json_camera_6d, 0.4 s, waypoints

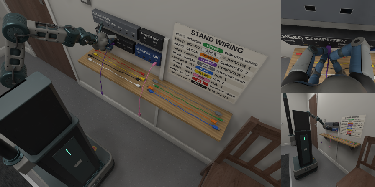R -196 -317 1202, 41 -9 91, 37 93 -8, 11, tips 0 -13 158, 21 0 125, 0 16 161, -13 0 159. Base. Camera 1693, 0 -61 -80
{"arm": {"position": [-0.196, -0.317, 1.202], "rotation": [0.833, -0.369, -0.413, 0.371, 0.925, -0.077], "gripper": 0.011, "thumb": [0.000, -0.013, 0.158], "index": [0.021, 0.000, 0.125], "middle": [0.000, 0.016, 0.161], "ring": [-0.013, 0.000, 0.159]}, "base": [0.000, 0.000, 0.000]}

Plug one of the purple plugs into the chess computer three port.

{"arm": {"position": [-0.195, -0.318, 1.202], "rotation": [0.833, -0.364, -0.417, 0.368, 0.927, -0.075], "gripper": 0.016, "thumb": [0.000, -0.014, 0.157], "index": [0.021, 0.000, 0.125], "middle": [0.000, 0.022, 0.161], "ring": [-0.019, 0.000, 0.159]}, "base": [0.000, 0.000, 0.000]}
